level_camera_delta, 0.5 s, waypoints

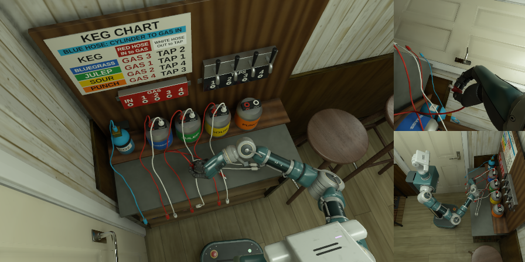R -12 1029 326, -83 47 30, -37 -7 -93, 10, tips 15 36 124, 23 61 125, 6 60 125, -10 42 56, -22 42 51. Base. Camera 2057, 0 91 42, 100 0 0

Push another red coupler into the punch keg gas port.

R510408511512498503490t503527488i498487495m499488494r500499501l501499501 B500500500
